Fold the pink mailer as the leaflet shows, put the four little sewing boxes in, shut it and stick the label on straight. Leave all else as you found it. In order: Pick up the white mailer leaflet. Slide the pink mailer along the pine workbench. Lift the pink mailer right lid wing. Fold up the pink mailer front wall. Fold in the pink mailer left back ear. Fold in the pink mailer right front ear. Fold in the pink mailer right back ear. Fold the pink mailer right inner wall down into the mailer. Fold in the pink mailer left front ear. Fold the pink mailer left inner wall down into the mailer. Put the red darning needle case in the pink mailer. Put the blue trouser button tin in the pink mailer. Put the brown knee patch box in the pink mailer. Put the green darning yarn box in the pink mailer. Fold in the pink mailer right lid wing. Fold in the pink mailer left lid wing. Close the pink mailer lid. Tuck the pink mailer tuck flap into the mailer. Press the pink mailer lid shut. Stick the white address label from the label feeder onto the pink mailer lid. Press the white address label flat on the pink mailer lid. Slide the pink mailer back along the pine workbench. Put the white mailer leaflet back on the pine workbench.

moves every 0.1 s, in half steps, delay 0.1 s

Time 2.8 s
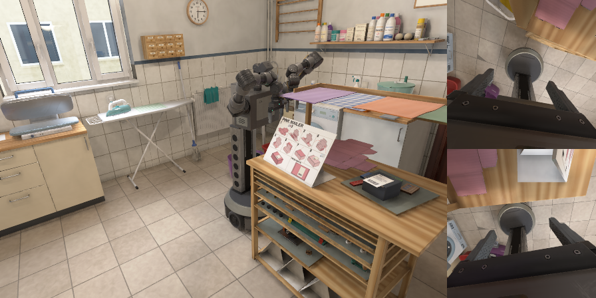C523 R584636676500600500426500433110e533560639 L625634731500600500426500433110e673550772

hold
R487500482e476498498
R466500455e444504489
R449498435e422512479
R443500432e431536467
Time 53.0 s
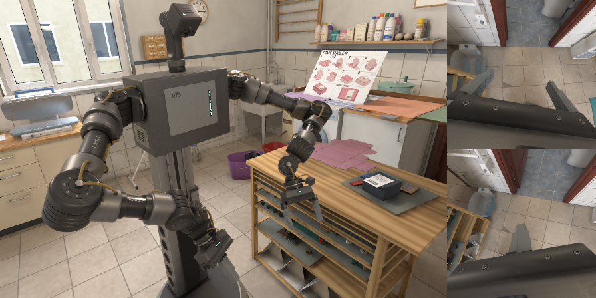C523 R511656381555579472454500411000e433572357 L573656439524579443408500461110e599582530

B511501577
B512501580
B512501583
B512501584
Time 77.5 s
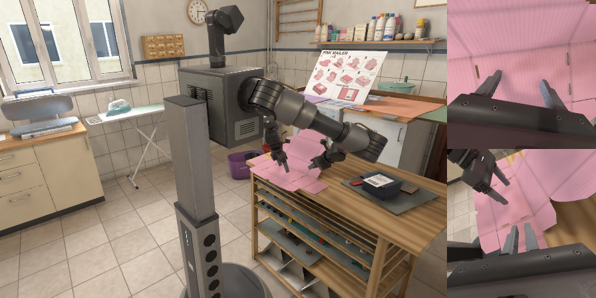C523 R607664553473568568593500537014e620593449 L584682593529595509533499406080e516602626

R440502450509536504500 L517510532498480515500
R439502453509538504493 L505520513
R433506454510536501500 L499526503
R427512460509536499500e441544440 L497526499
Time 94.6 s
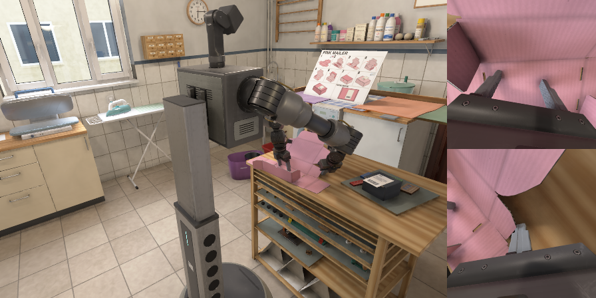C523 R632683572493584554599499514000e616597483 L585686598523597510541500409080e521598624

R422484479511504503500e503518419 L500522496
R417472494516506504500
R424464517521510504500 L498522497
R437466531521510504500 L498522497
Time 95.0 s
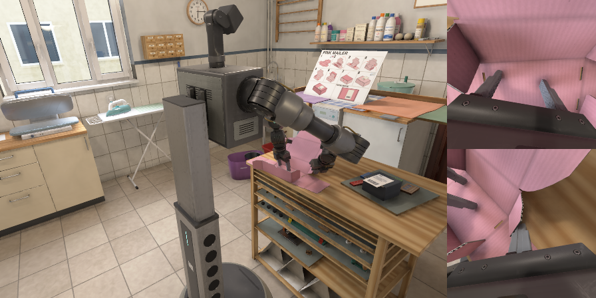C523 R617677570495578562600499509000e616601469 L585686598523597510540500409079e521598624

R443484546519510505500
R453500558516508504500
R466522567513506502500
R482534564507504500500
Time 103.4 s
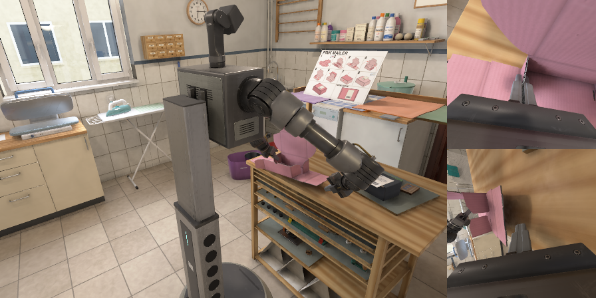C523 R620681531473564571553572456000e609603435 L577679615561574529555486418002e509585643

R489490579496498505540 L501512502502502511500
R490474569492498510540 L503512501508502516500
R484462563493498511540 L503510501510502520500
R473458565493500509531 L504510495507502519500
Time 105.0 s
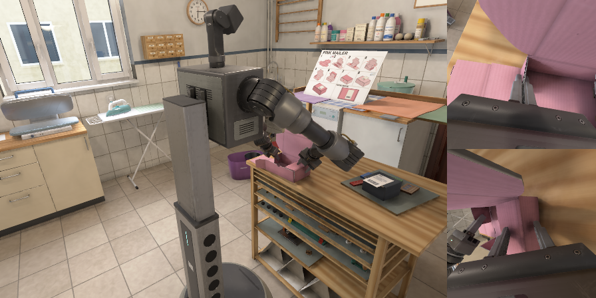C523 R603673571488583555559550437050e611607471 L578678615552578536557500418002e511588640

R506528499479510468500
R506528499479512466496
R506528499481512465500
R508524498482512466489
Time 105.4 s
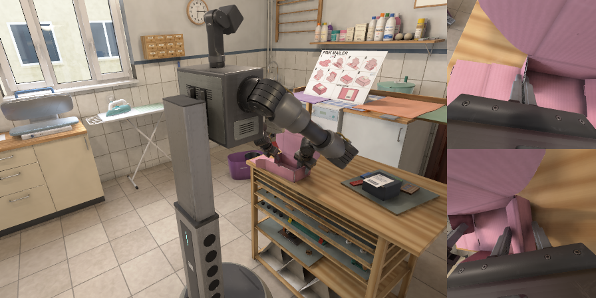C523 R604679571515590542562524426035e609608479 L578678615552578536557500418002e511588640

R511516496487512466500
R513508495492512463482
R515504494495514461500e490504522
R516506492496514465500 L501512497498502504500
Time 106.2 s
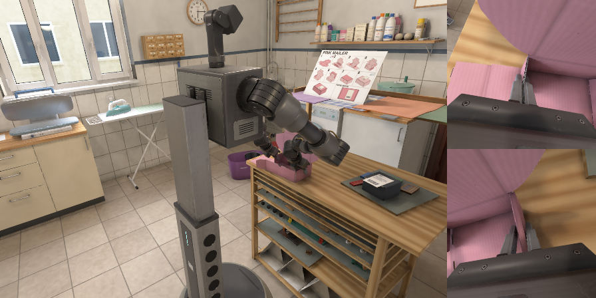C523 R606679570546582535558503418018e606609485 L578679615553577535556500417002e512588640

R510512497493504497491
hold
hold
hold
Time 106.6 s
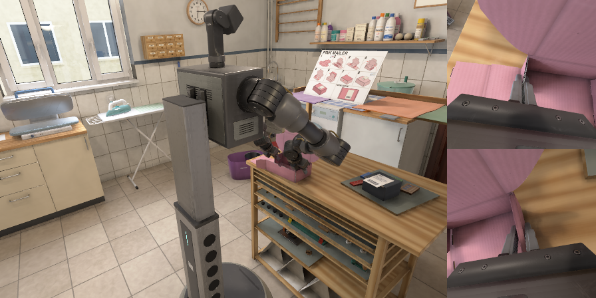C523 R606679570546581536558503418015e607609485 L578679615552577535556500417002e512588640

hold
hold
hold
R509506499
R509498499
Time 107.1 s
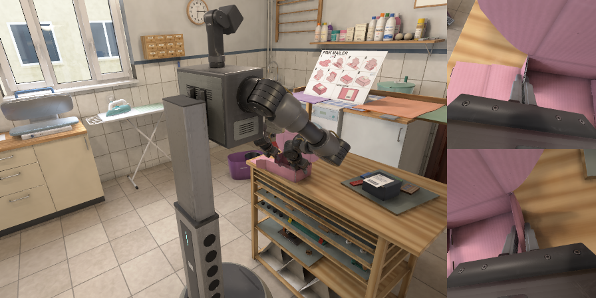C523 R606679570546581535558503419014e607609485 L578679615552578535556500417002e511588640

hold
R505500501496504498494
R504502502497504499495
R504502502497504499495
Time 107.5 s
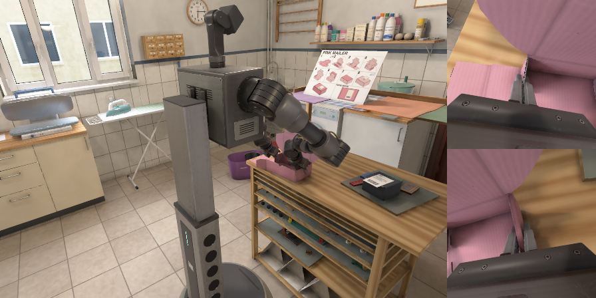C523 R607678569547582534558501419010e606610485 L578679615552578535556499417002e511588640

hold
hold
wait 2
R504514502
R504526502
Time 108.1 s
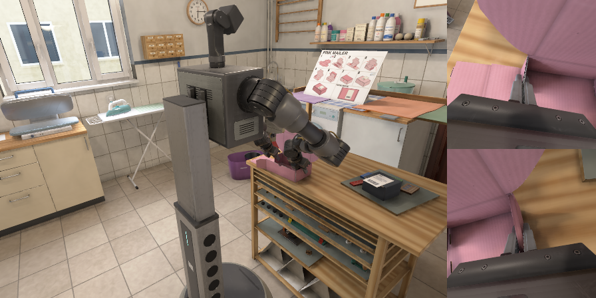C523 R607678569547582534558501419010e606609485 L578679615552578535556499417002e511588640

R504534502
R504546502
R504556502
R505560501496506500514
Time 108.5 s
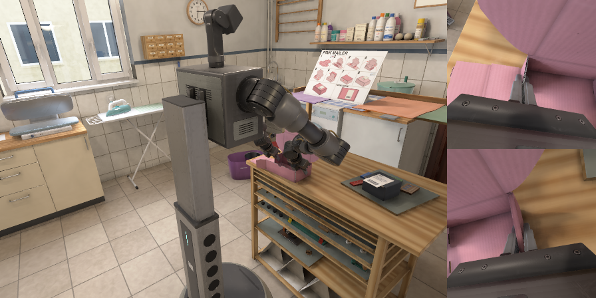C523 R607680569547581535559501419010e606609486 L578679615552577536556500417002e512588640

R505550501497506502504
hold
hold
R507532500500504496479
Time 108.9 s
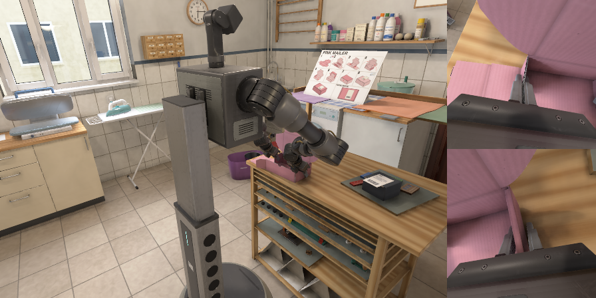C523 R606684569545583533558501419015e605610486 L578679615552577536556500417002e512588640

R507530503501504495500
hold
hold
R508524502500500496500 L501508497496502505514
R507514500499492498500e514484503 L501504497496502505513
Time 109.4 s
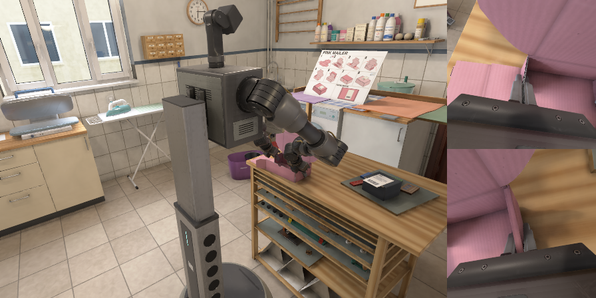C523 R606684569545583533559501419010e605610486 L578679615552577536557500417002e512588640

R507510500499488498500 L501500497498502504528
R508508502 L502496499498502504500
R506508499501496497500 L503486501495506508518
R504508500 L501476497489514516500e500468516
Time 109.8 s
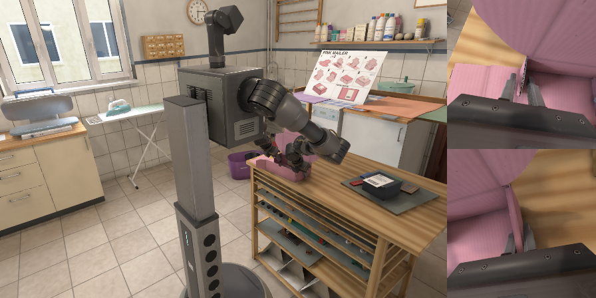C523 R607684570543584535562500422009e607608486 L578678614551579533555500416033e511587641

L500470496483522522503e503452521
L500468496480524526500
L497468495480524526500
L492466495478524525500
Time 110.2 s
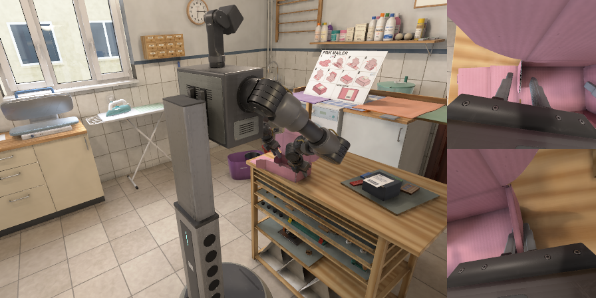C523 R607684570543584534563500422009e607608486 L577671613541590516541497409036e511578645

L479472496473520516493
L461478498466514506500
L445486498463506497483
L439492499463502489500
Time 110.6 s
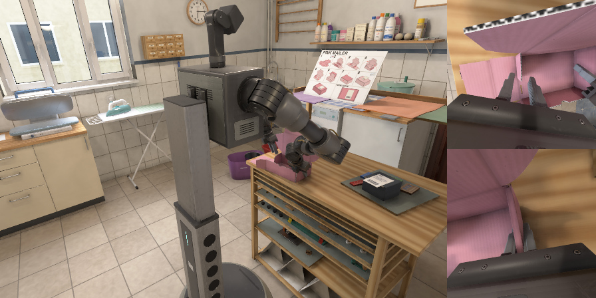C523 R607684570543584534563500422009e607608486 L568666612537592489532476408019e500574652

L437494500464500487490
L437492500463500485500
L437494496461498486492e390506522
L435500488461496489500
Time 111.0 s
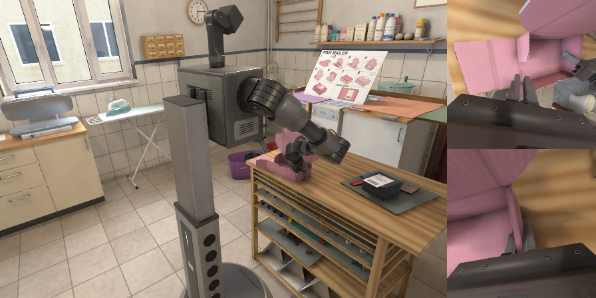C523 R607684570543584534563500422009e607608486 L555664612546582467529451418000e477576659

L431512471464490494500
L428528450465484500500
L431542436466482506500
L439554434470482509500
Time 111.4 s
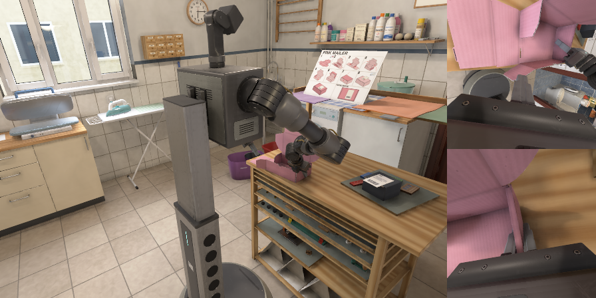C523 R607684570543584534563500422009e607608486 L542669603550574454536435433000e462582658

L470562446478486506500
L511572468488492503500e528552476
L532560488
L524534497
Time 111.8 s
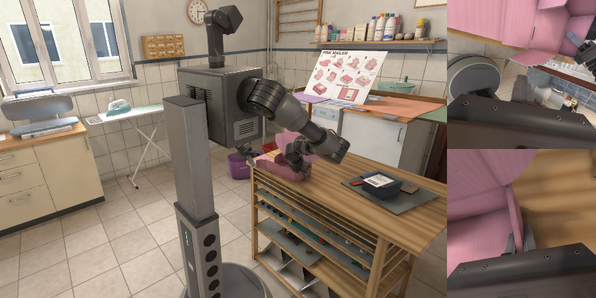C523 R607684570542584534563500422009e607608486 L542683596551570450542429443000e464592653

hold
hold
hold
hold
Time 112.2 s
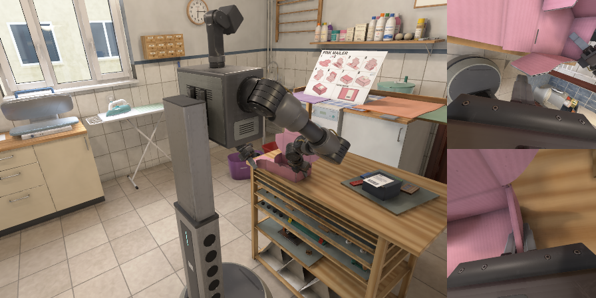C523 R607684570543584534563500422009e607608486 L542683596551570450542429443000e465593653

hold
L504502502
L504502502
hold
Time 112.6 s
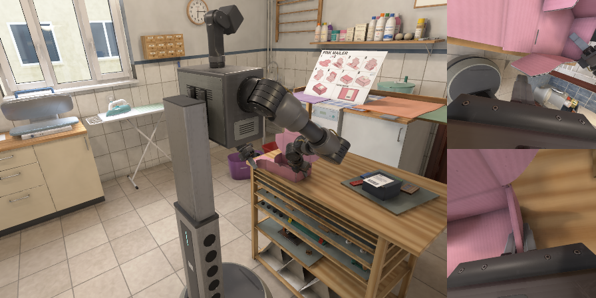C523 R607684570542584534563500422009e607608486 L542683596551570450542429443000e465593653

L503500501
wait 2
L518498531498498501500
L535494558
L555490565500498500500
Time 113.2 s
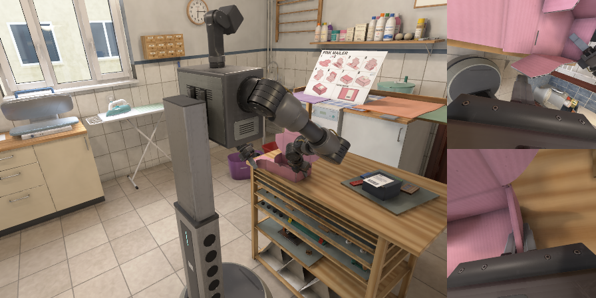C523 R607684569543584534563500422009e607608486 L546682602551570450543429444000e466591654

L565492547
L577492524
L582492500e568502489
L579494472e570506484
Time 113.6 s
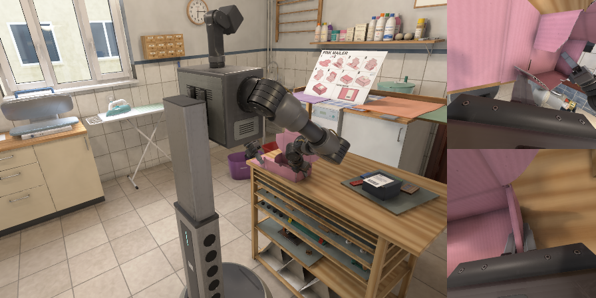C523 R607684569543584534562500422009e607608486 L557681608551570450543429444000e477591653

L567498453
L543504435
L520504428
L504504449
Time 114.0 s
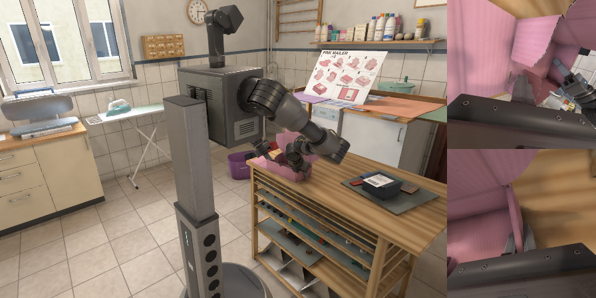C523 R607684569543584534562500422009e607608486 L569681595551570450543429444000e486595648

L502502480
hold
hold
hold
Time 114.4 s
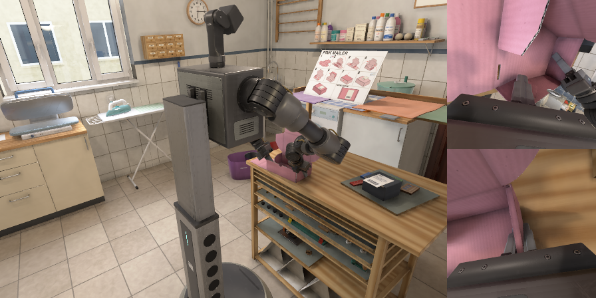C523 R607684569543584534563500422009e607608486 L569681593551570451543429444000e486596648

hold
hold
L499502498
hold
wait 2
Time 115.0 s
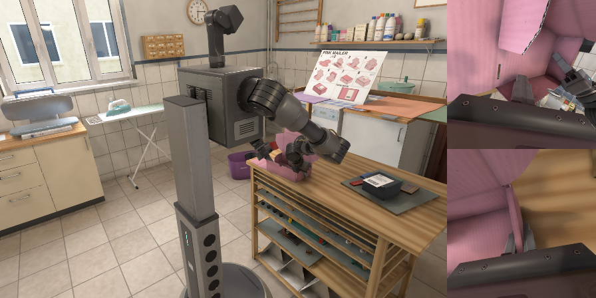C523 R607684570542584534563500422009e607608486 L569681593551570451543429444000e486596648

L496498540
L488496577e480472521
L464494592498500501500e464466529
L440494575497502502500
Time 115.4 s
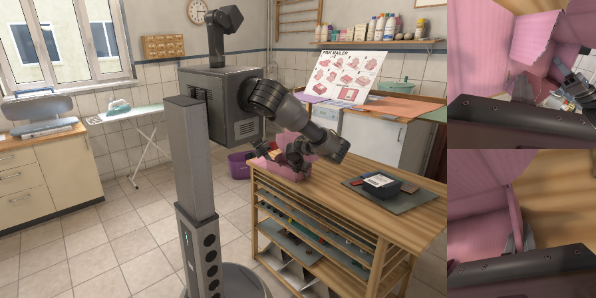C523 R607684569542584534563500422009e607608486 L566680604551570450543429444000e482592651

L429490568492504502500
L431482572489504502500
L438482576493504500500
L444486582500504493500
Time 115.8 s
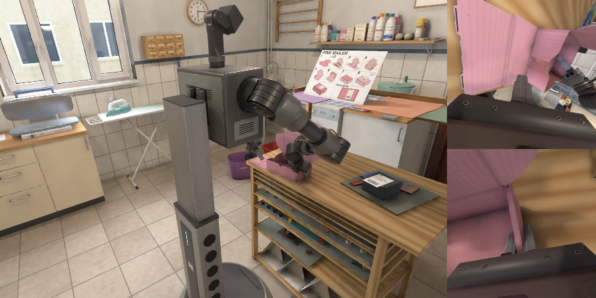C523 R607684570543584534563500422009e607608486 L552677619549568446542427447000e470586656

R502508499508500502500 L449492586510502485500e447474513
R502508499514500508500 L453500589515500479500
R503508498518500510500 L466518576517500478500
R502508499516498511500 L479534562516500481500
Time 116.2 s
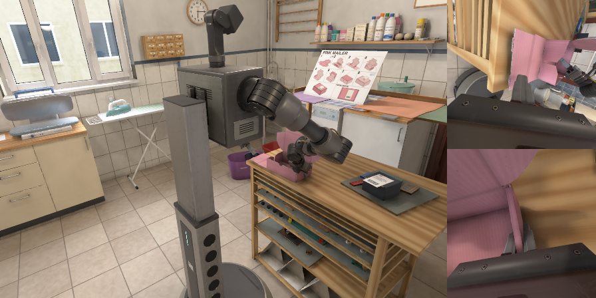C523 R607684569537583541562510422009e609606483 L542678637559565452531427439000e460583657

R502508499511498507500 L491530536512500488500
hold
hold
hold
